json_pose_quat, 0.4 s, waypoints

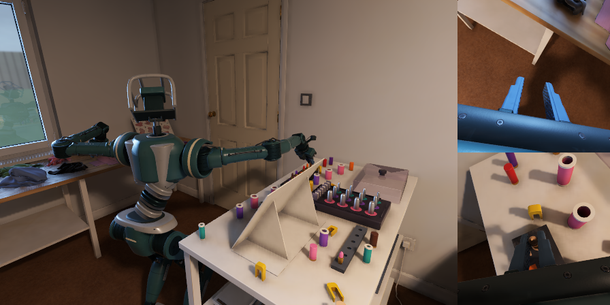R 620 -614 94, 57 -28 -78, -45 -89 -1, 14. L 145 649 139, -2 50 -86, 100 4 0, 33. Base. Camera -849 -813 603, 85 43 -30, 44 -90 -3
{"right": {"position": [0.620, -0.614, 0.094], "rotation": [0.075, 0.916, -0.221, 0.327], "gripper": 0.014}, "left": {"position": [0.145, 0.649, 0.139], "rotation": [0.188, -0.668, -0.697, -0.182], "gripper": 0.033}, "base": [0.000, 0.000, 0.000]}

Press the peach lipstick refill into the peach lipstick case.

{"right": {"position": [0.620, -0.614, 0.084], "gripper": 0.007}}
